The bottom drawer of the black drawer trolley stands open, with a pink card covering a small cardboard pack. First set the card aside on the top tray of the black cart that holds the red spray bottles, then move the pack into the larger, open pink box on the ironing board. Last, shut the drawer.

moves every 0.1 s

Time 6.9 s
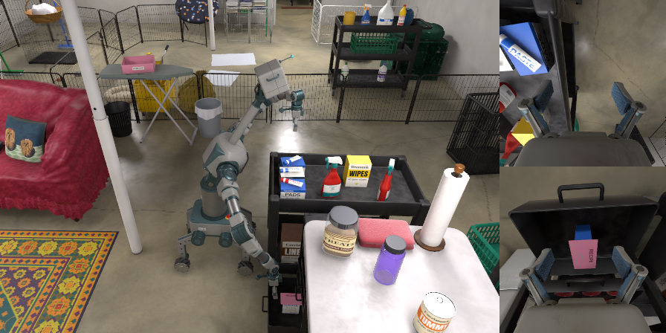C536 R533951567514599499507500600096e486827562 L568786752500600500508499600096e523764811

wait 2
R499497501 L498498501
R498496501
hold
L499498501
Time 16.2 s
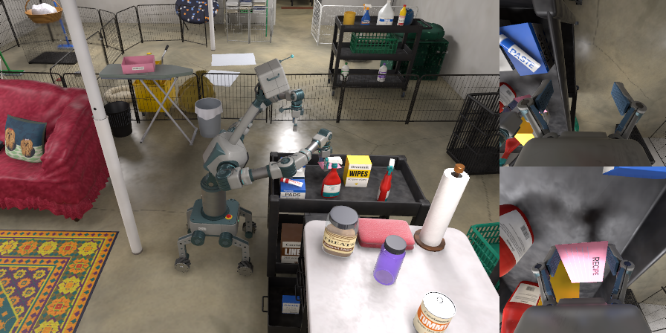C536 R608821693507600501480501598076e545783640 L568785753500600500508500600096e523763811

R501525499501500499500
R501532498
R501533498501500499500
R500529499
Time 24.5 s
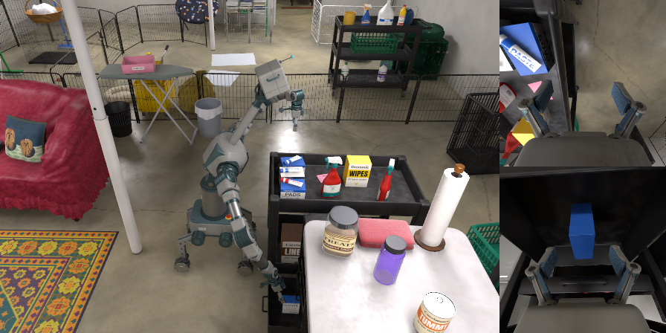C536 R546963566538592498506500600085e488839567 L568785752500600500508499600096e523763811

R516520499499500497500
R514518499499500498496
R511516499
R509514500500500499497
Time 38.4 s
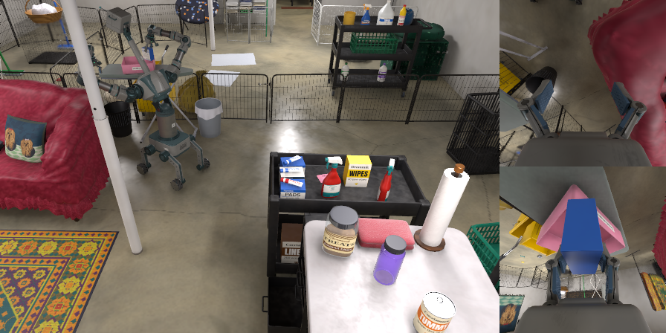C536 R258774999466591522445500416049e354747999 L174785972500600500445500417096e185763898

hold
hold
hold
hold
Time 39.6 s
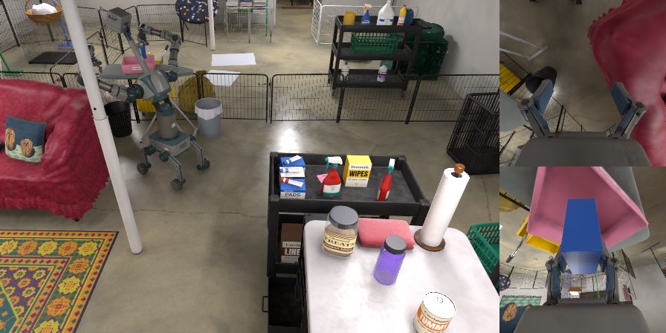C536 R234776999471592527432500426049e330747999 L174785972499600500444499417096e185763899

R466515522501507501500e459512514
R477526515501505501500e473516515 L501499499
R487535508e487517514
R495537503501501501500e497515512
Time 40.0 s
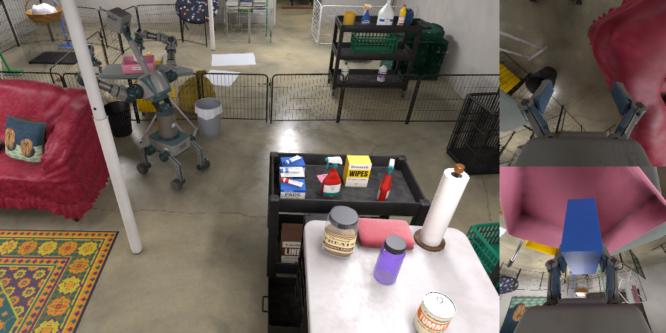C536 R225790999472592529428500431049e319753999 L174786972500600500444500417096e185763899

R499535500
R501529499
R501524499
R501517499
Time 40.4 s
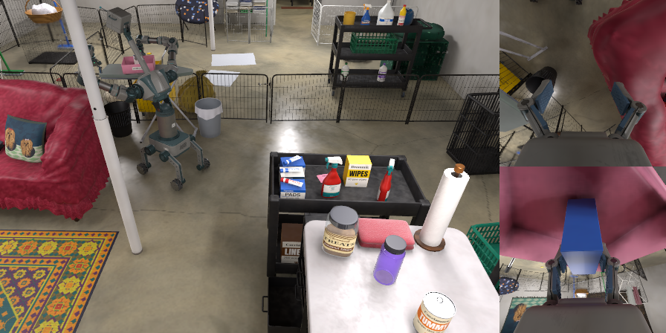C536 R225802999472591530428500431049e321757999 L174785972500600500444500417096e185763899

R501511499
R501504499
R501500499
hold
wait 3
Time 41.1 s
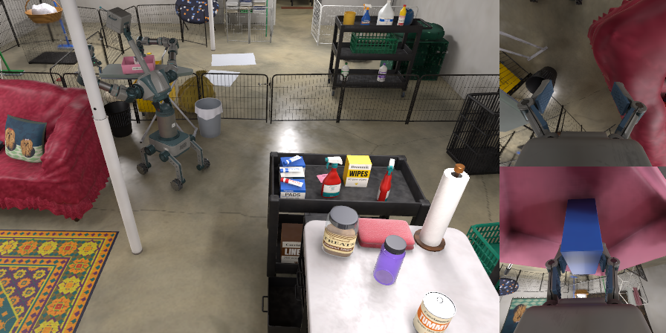C536 R225805999472591530428500431049e321758999 L174785972500600500444500417096e185763899

R500497498
hold
hold
hold
R501498499500500500540
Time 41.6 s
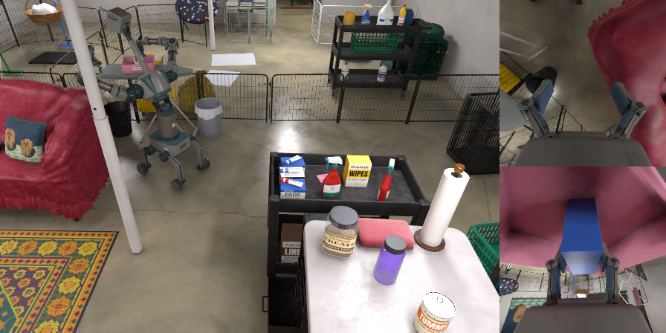C536 R225805999472591530428500431049e321758999 L174785972500600500444500417096e185763899

R501498499500500500540
R501498499500500500540
R500499499500500500538
hold
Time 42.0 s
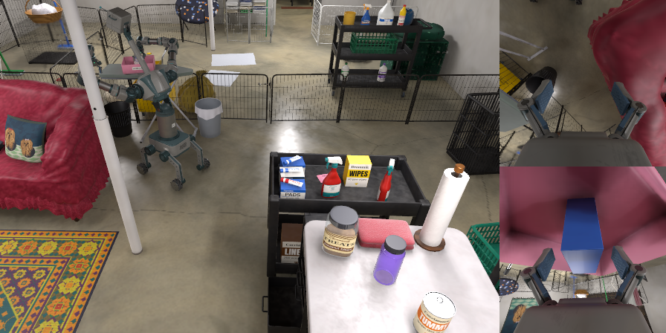C536 R225805999472591529428500431096e321758999 L174785972500600500444500417096e185763899

R501498499
R503491498
R505480496
R509469492500499500500
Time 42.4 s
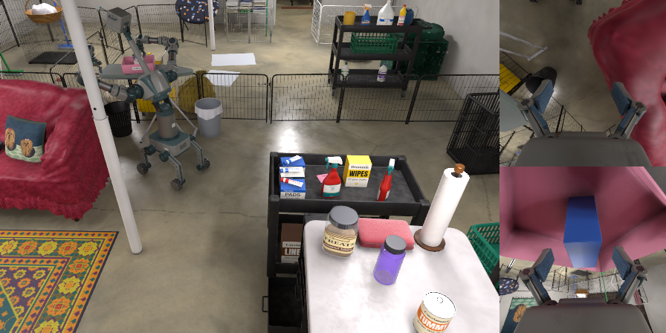C536 R226801999472591529428500431096e321757999 L174786972500600500444500417096e185763899

R515461489
R525464488499498499500
R535474486498495497500
R542484486497494496500
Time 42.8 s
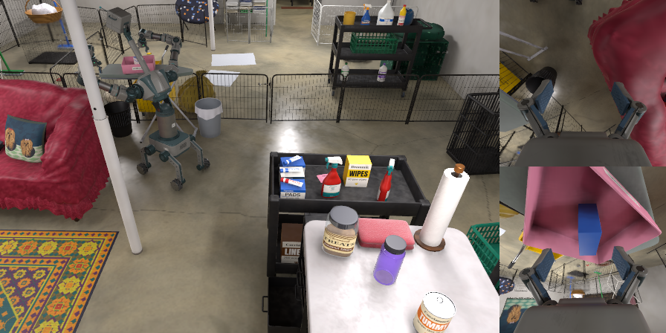C536 R238786999472592526432501427096e330754999 L174785972500600500444500417096e185763899

R546490486496494496500e530513504
R548493485496493496500e530517505
R547494485496493495500e528518504
R544495486497493495500
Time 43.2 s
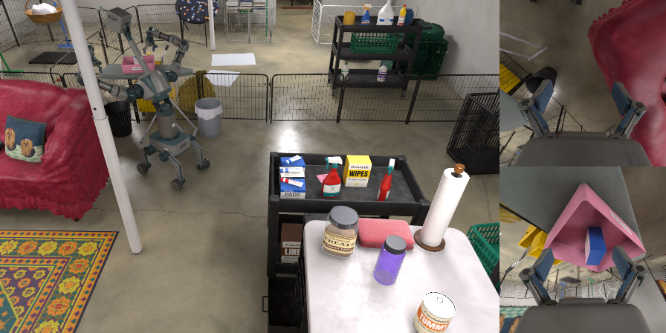C536 R258783999475595519439500420096e345761999 L174785972500600500444500417096e185763899

R538495488497494496500
R531496490497496496500
R525497492498497497500
R516498494499497498500
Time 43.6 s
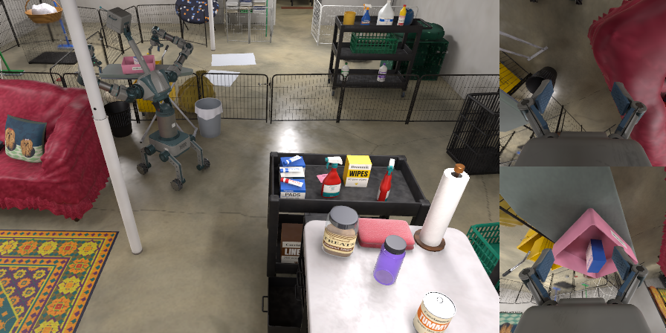C536 R270782999477596515444500417096e353768999 L174785972500600500444500417096e185763899

R507498496
hold
hold
hold
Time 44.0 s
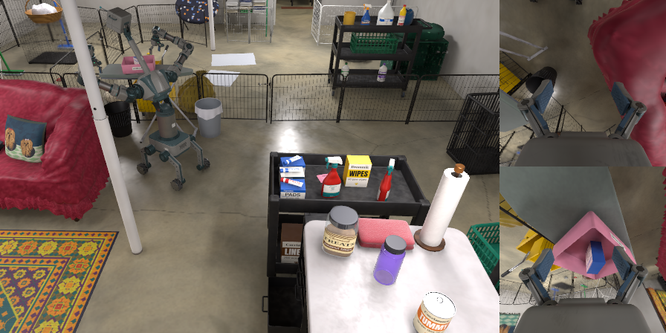C536 R271782999478596514445500416096e354769999 L174785972500600500444499417096e184763899

R501498499 B498501497
B491503488
B480505476
R502497497500500500500 B470509464
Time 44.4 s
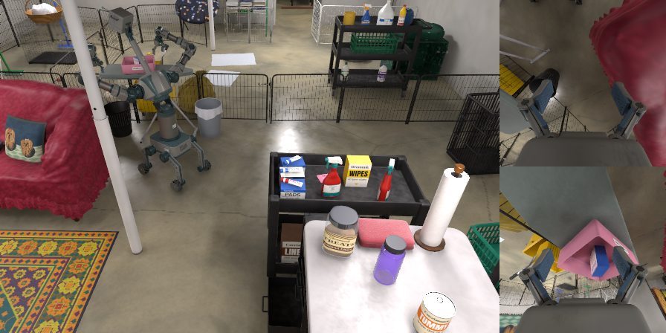C536 R279782999479597515442500418096e361768999 L177786974500600500441500419096e185763900

B461512452
B454515442
R500498498 B448517434
B444519428
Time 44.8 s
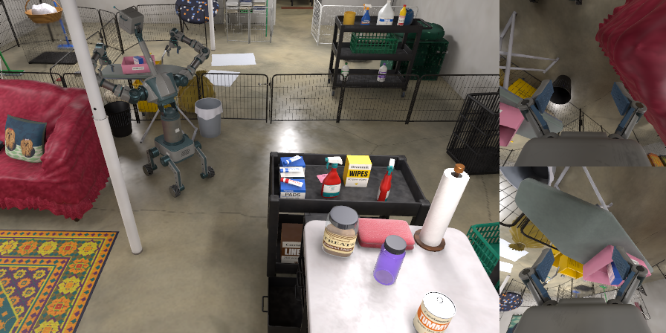C536 R322782999482597518427500431096e394768999 L199785981500600500427499432096e191763906

B441520424
B440521424
B441520426
B445519429
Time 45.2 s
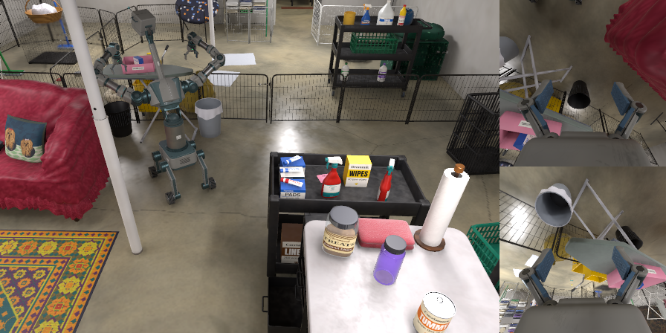C536 R363782999486597522415499447096e431768999 L221785984499600500415499448096e199763912

B449517434
B455514443
B463512452
B472509463
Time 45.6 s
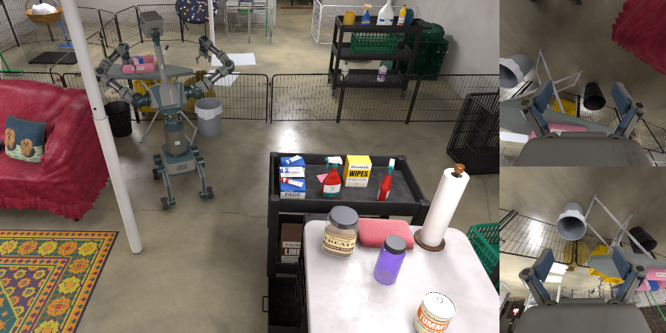C536 R395782999490597524407500464096e453768972 L243785982499600500406499465096e207763917

B481505476
B491502489
B495499493
B489495485
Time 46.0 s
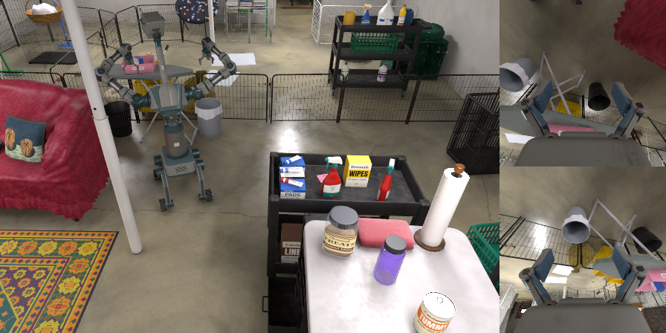C536 R401782999492597524405500468096e458768960 L247786983500600500405500469096e210763918

B478491473
B468488461
B460485450
B452483440
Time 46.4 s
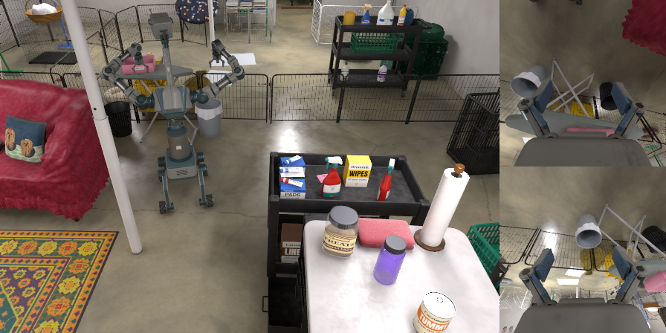C536 R430782999495597525402500481096e475769936 L271786981500600500402500482096e224763922

B447482433
B443482428
B440481424
B440481424
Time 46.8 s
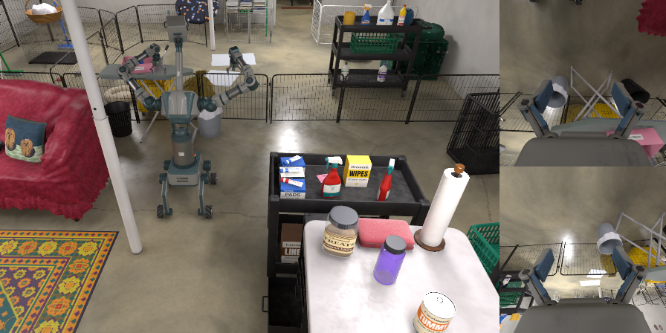C536 R469782955500597526400500503096e499768885 L311785973499600500400499504096e250763925

B441481426
B445482430
B451483437
B457485445
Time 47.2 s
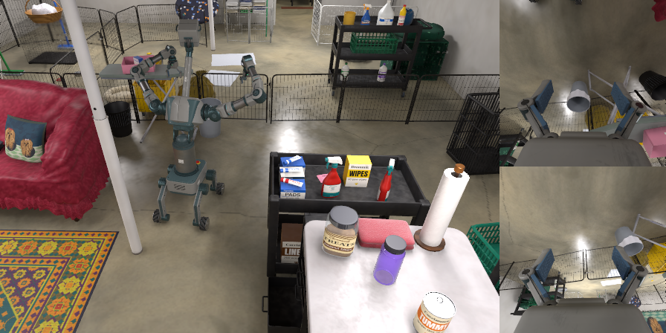C536 R494782913505597526402499521096e510768832 L341785959499600500402499522096e276763923

B465487456
B475490468
B485494480
B494497490
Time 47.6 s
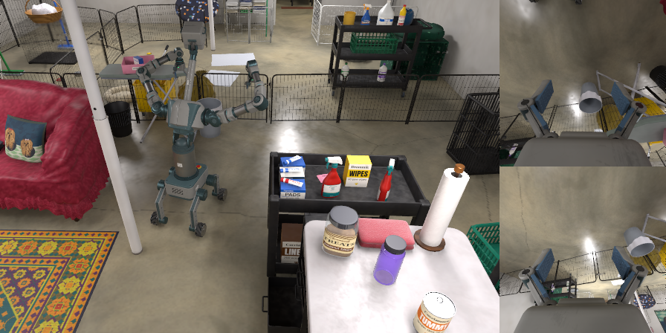C536 R504782887508597525405499531096e512768805 L357785949499600501405499532096e288764920

B496495491
B493487482
B487477469
B481468457
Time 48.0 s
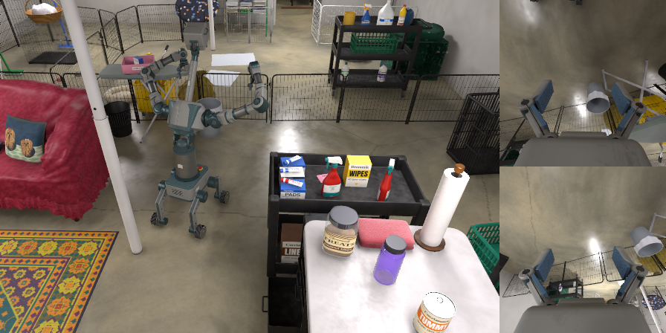C536 R512781872511597523408501538096e515768792 L370786945501600500408501539096e299763920

B475461446
B472456438
B469453432
B466451427
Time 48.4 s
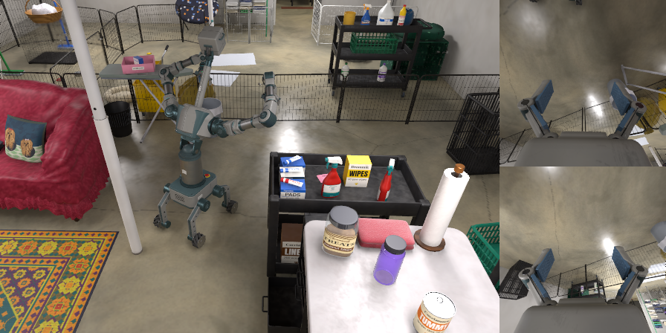C536 R538783824514597522417500555096e524769748 L413785922499600500417499556096e335763913

B465450424
B465450424
B467452427
B469454431
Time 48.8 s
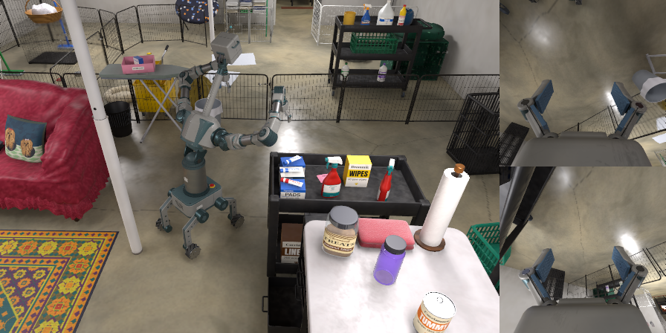C536 R552782764518597518431499573096e521768694 L452785888499600501432499573096e373763897

B472458438
B476464447
B482471458
B487479470
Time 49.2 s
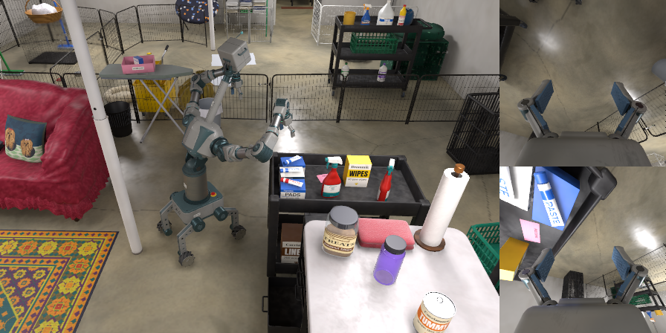C536 R554782723521597516443499582096e511768656 L473785861500600501444499583096e399764881

B493488483
B498495492
B501492490
B503483479
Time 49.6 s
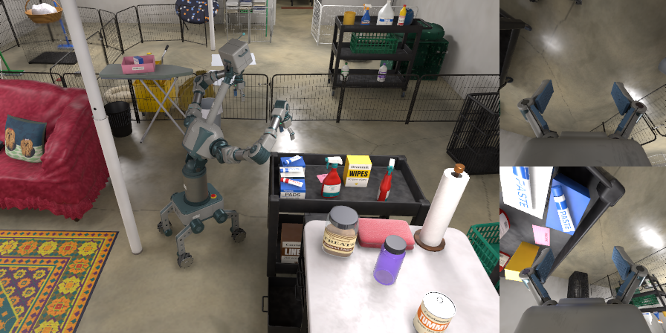C536 R553781717522597513446501584096e508767647 L478786857500600500447501585096e405764877

B504471467
B504459455
B504451444
B504446436
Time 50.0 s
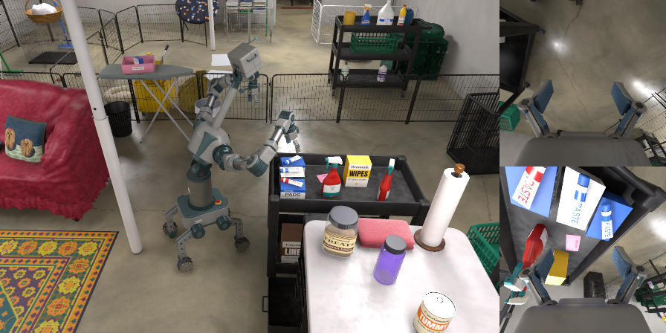C536 R560782678523597510459500591096e505769620 L507786828500600500460500592096e435763861

B504442430
B504440426
B504439425
B504439425
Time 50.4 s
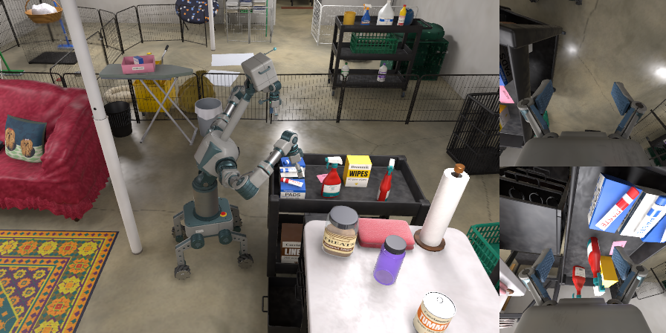C536 R558782622525597505480500598096e492769578 L539785780500600501481499598096e476763829

B503441427
B503445433
B504451441
B504459450
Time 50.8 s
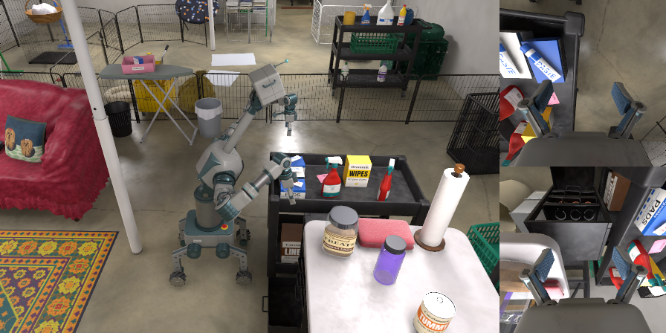C536 R545783574526597501500499600096e472768544 L558785733500600501501499600096e506763793

B503469461
B502479474
B501489486
hold
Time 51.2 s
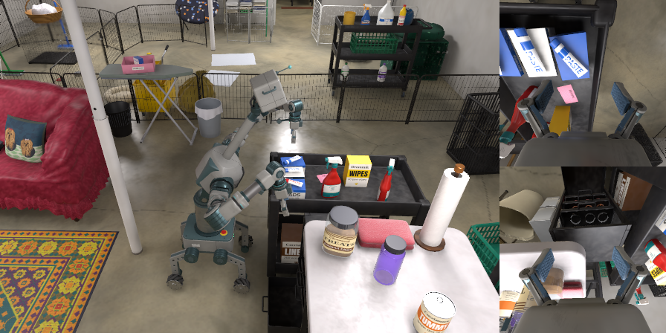C536 R539782559526597499506499600096e461767531 L562785716500600501508499600096e516764777

hold
hold
hold
hold
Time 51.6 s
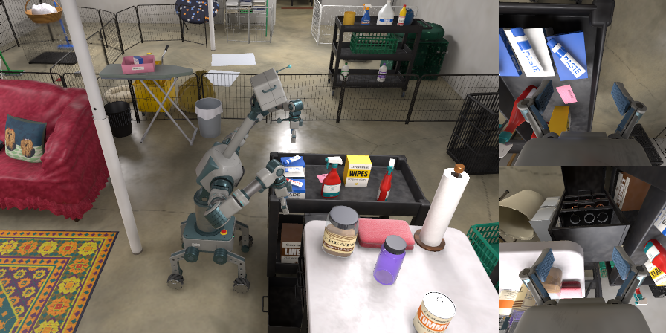C536 R539782561526597498506500600096e461768531 L562786718500600500508500600096e517764777

R494514500500500501500 L499498498 B500500500
R489528505500500503500
R485539508501500504500
R484544509501500505500
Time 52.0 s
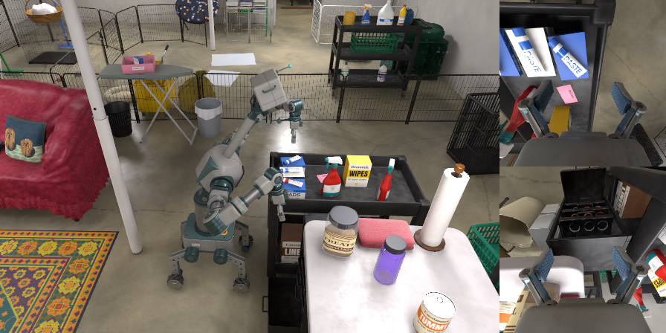C536 R534796562521598499507500600096e459775528 L562786718500600500508500600096e517763776

R484548508500500505500
R485550507500500505500
R486550507501500504500
R487550506501500503500
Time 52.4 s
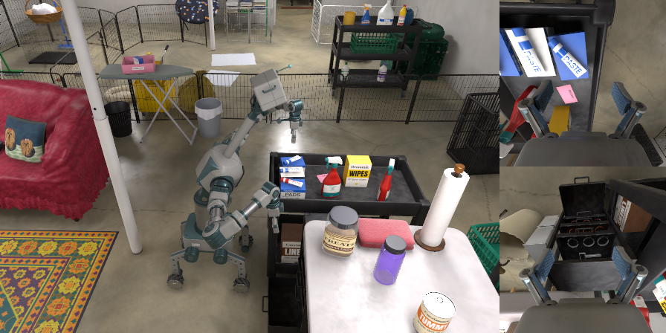C536 R529816565516599499507500600096e458790523 L562786718500600500508500600096e517763776

R489551506500500503500
R490552505500500503500
R491551504
R492552503
